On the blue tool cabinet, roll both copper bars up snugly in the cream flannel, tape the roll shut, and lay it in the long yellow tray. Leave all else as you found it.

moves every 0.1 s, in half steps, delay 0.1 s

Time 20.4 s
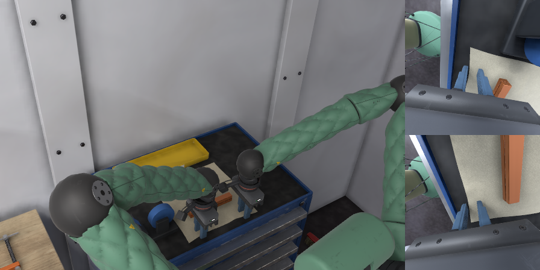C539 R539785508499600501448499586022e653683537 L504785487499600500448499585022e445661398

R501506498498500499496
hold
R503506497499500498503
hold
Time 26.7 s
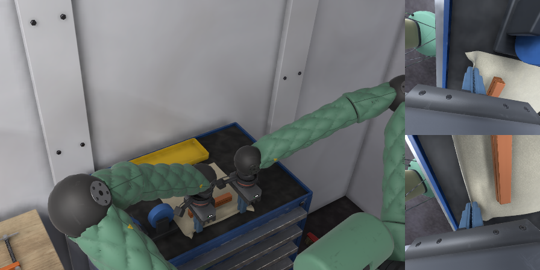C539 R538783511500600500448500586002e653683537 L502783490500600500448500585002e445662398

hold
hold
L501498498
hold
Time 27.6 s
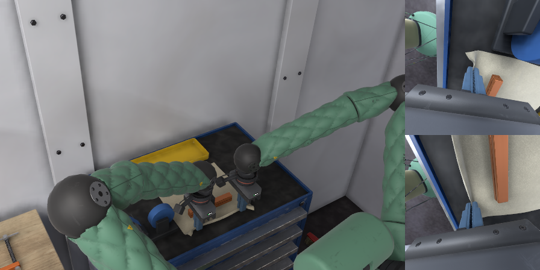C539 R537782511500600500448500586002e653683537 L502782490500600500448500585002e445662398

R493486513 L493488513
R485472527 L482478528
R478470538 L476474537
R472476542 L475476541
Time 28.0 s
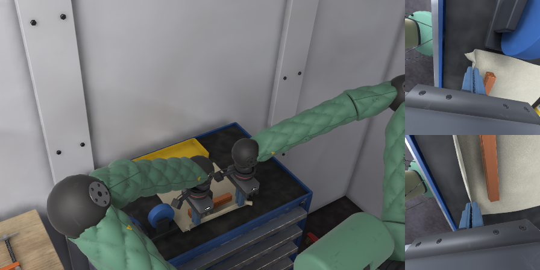C539 R535778515500600500448500586002e653683537 L500779494500600500448500586002e444662398

R472484544 L474484545
R474492545 L474492543
R478498538500500500500 L478498536
R482504528e475508510 L483502526
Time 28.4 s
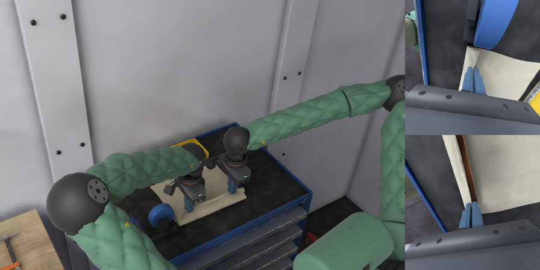C539 R529776525500600500448500586002e650684539 L494776504500600500448500585002e443664402

R487506517 L487506519
R491504510500500500513 L493506511502500501513
L497502503
hold
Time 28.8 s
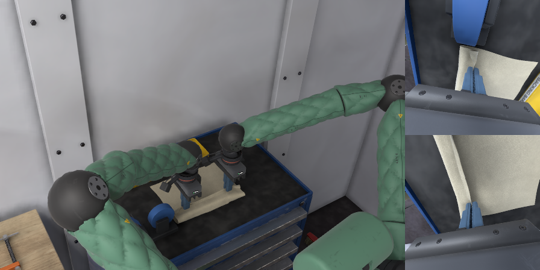C539 R526778529500600499448501586003e647685539 L492778508500600500448500586011e443666405

hold
R500498500 L500498500
R493500511 L493498511
R485500527 L483498526
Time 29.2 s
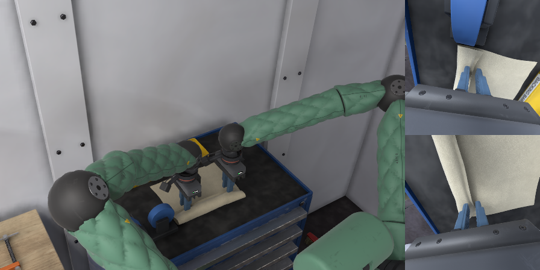C539 R526778529500600499448500586015e647685540 L491778508500600500448500586015e443666405

R470494550 L468496552
R457490571500500500506 L457490571500500500506
R451484578 L452484580e481546557
R451480578502500501500 L452480580e471558556
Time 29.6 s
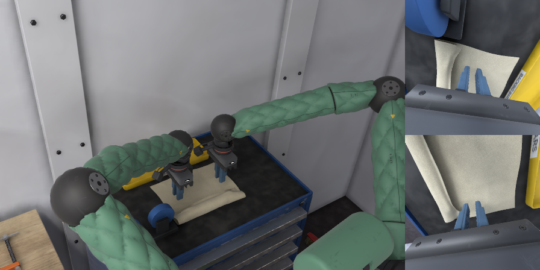C539 R519777542500600499448501586015e642688542 L484777521500600500448500586020e442669411

R453488577 L451490578
R454500573 L454502575
R466510557 L466510557e487554557
R481512534 L481512534e475558541
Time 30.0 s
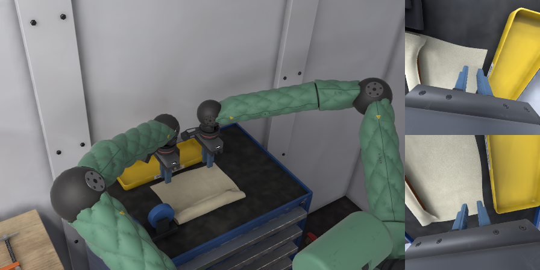C539 R509776558500600499448501586021e633692545 L474776537500600500448500586021e438678421

R493508513 L490506514e479544525
hold
R503496497
hold
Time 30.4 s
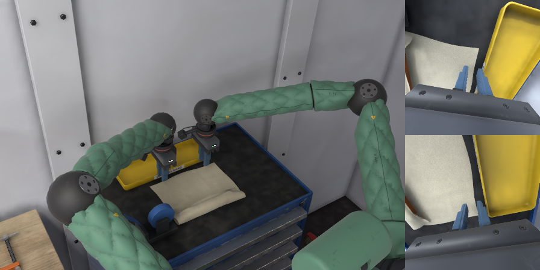C539 R507778561500600500448500586021e630693546 L472778541500600500448500586021e434685424

hold
hold
L500500500
hold
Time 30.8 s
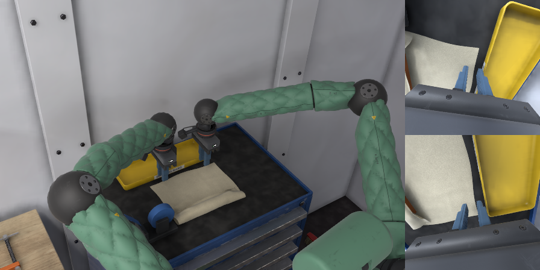C539 R507778562500600500448500586021e630694546 L472778541500600500448500586021e435685424

hold
L502496499
hold
hold
R501518496 L501518496
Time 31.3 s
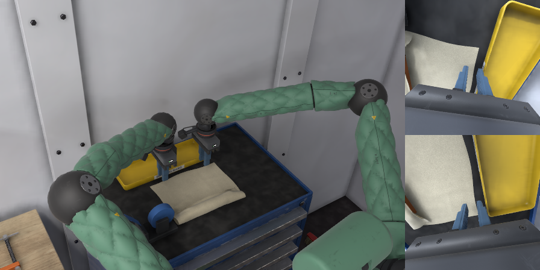C539 R507777562500600500448500586021e630694546 L472778541500600500448500586021e435685425

R502536494 L502536494499500498500
R501540496 L502538494
R501526498 L503524497500500500500
R507512489e488508505 L507512489
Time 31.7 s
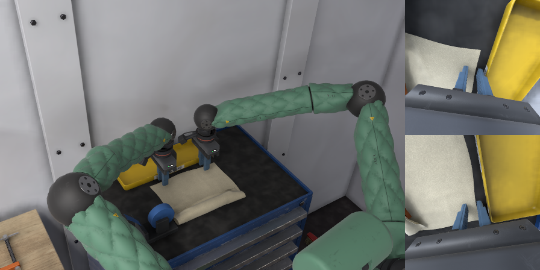C539 R507784561500600500448500586021e629696547 L472784540501600499448501586021e433688426

R510506484500500500479 L510506484500500500479
R507506487 L507506487500500500500
hold
hold
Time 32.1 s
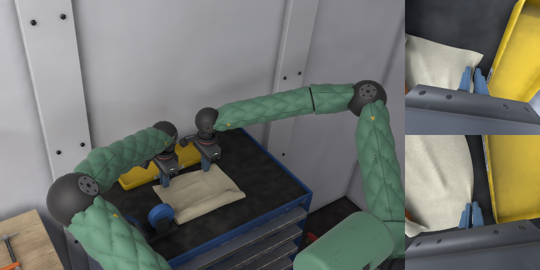C539 R508784559500600500448500586002e630695547 L473784538500600500448501586002e433687426

R502504499 L501504498
R503492495 L502492494
R506480493 L504480491
R506478493 L504478491
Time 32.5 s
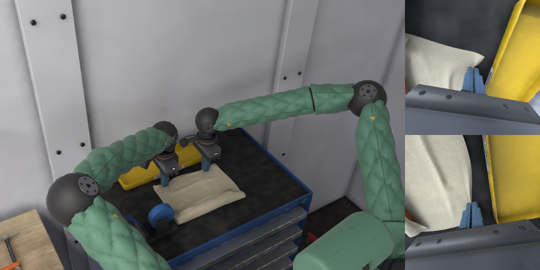C539 R508784559500600500448500586002e630695547 L473784538500600500448501586002e433687425

hold
hold
R501498498
hold
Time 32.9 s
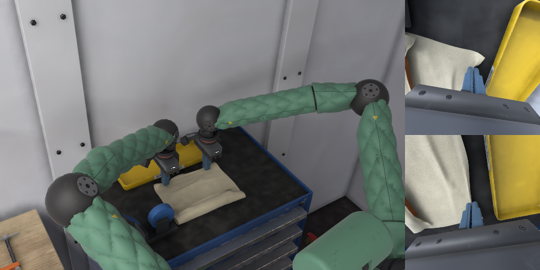C539 R509782558500600500448500586002e631694546 L474782537500600500448500586002e433686424

hold
L501496496
L501494496
hold
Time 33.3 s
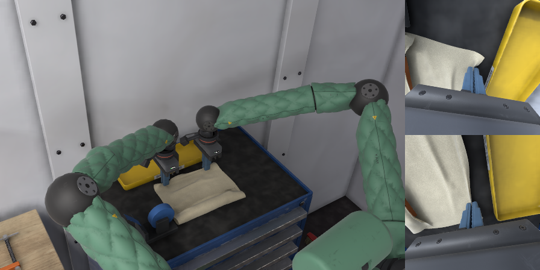C539 R509782558500600500448500586002e631694546 L474782537500600500448501586002e433686424

hold
hold
R507482487502500501500 L507482487
R515464475 L515464475
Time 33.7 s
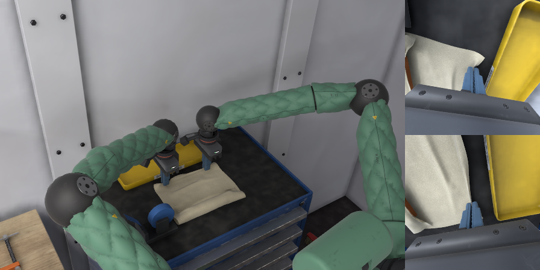C539 R509782558500600500448500586002e631694546 L474782537500600499448501586002e433686424

R525446461 L523446459
R529440452 L530442448
R533446445 L533446445
R534456441 L534454443e506476469
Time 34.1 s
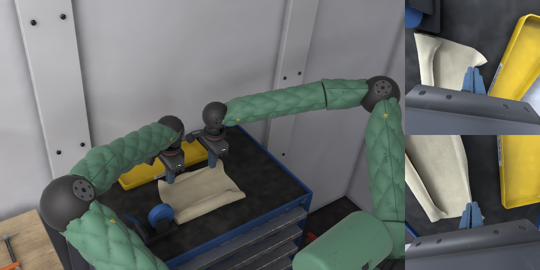C539 R514771549499600501448499586002e637688543 L479771528500600500448500586002e434680416

R537462439 L537460437
R539466438e525480484 L540466434
R541472432 L541472430
R542480428 L542480428500500500500
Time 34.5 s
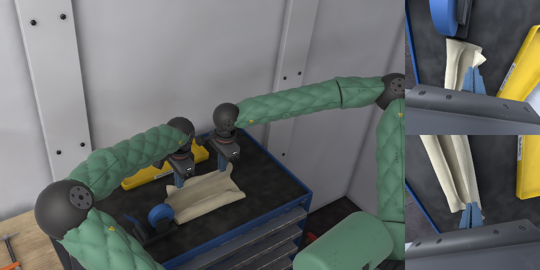C539 R522764536500600501448499586002e645683538 L487763515500600500448500586002e435674406

R542492428 L542494428
R543502431 L542504428
R542516434 L541516432
R539528436e514500495 L540526434
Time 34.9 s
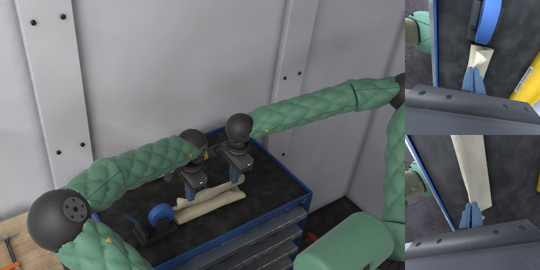C539 R531763521500600501448499586002e653680535 L496763500500600501448500586002e435670397

R538538435 L538538435
R537542437 L538544435e501498498
R534544441 L537546439
R533546445 L534546443
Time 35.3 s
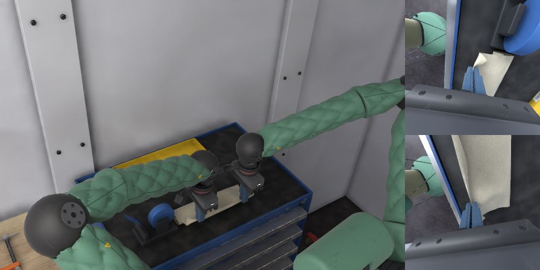C539 R539772508500600501448499586002e657679533 L504771487500600500448500585002e435669392

R526538457 L526538457
R518524472 L518524472
R511514482 L511516482
R508510486500500500513 L508510486500500500513
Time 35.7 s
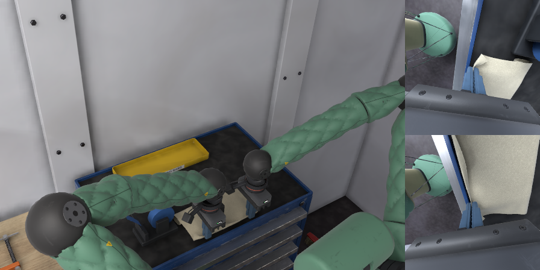C539 R544779501500600501448499586002e657679534 L509779479500600500448500586002e435669393

hold
hold
L501498498
R501496498 L501496498
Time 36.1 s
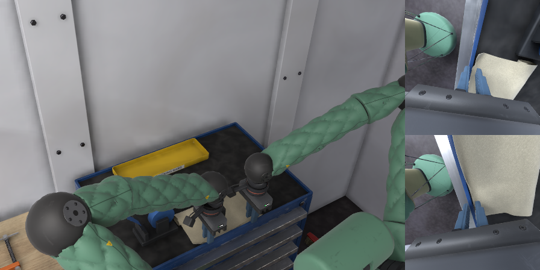C539 R544780499500600501448499586015e657679534 L510780478500600500448500585015e435668393

R499484502 L498484501
R496470507 L496470507
R481462526 L486462529
R463462546500500500538 L476462554500500500538
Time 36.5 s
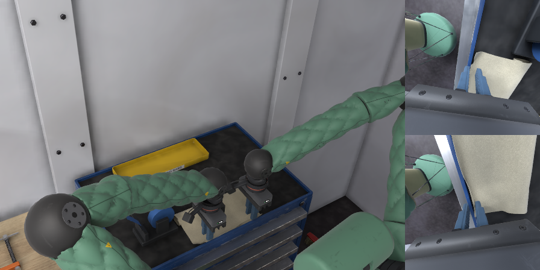C539 R544776501500600501448499586015e658679533 L509776479500600500448500585015e435668391

R453478560e468508512 L467478572
R447494567e459512516 L465494580
R447500567e453516521 L465502580
R451500562e455518521 L466502574
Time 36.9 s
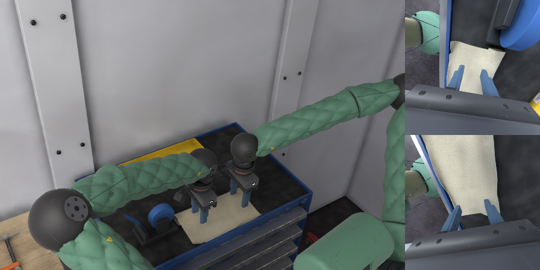C539 R533773514500600500448500586053e653680535 L502773495500600499448501585049e435671397

R466504545 L476504554
R479510525 L486508529
R491506510 L495506511
hold
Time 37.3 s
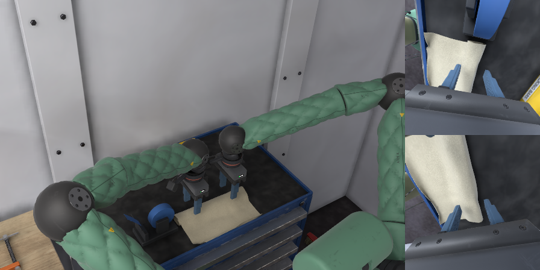C539 R526775523500600500448500586053e646682538 L497775505500600499448501586053e435673405

hold
hold
R503520495 L503520495
R506538491 L506538493
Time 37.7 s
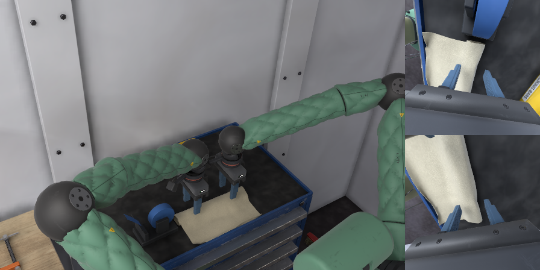C539 R526775523500600501448499586053e646683538 L497775505500600500448500585053e435673405

R504540493498502499500 L503540495e500512525
R501528496 L501530496
R501516496 L501516496
R501506496 L503506497
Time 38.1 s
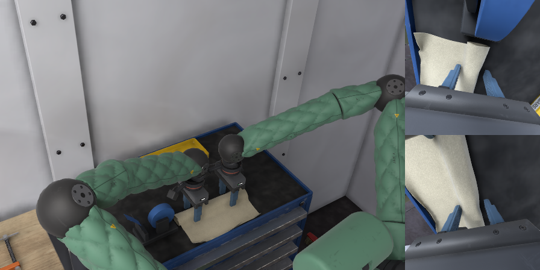C539 R527783523500600500449500586053e644685540 L497783505500600500448500585053e435675408

hold
L501498498
R502498499500500500460 L501498498500502500460
R502498499500500500460 L501498498500502500460
R501498498500500500460 L501498498502500501460
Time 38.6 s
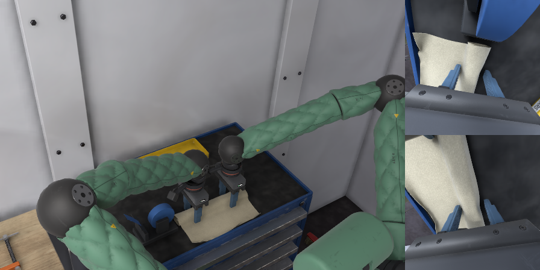C539 R527784522500600500449500586053e644686540 L497784505500600500449500586053e435675408

R501498498500500500490 L501496498502500501460
R501498498502500501490 L501498498500500500500
R501498498502500501490
R501498498500500500490
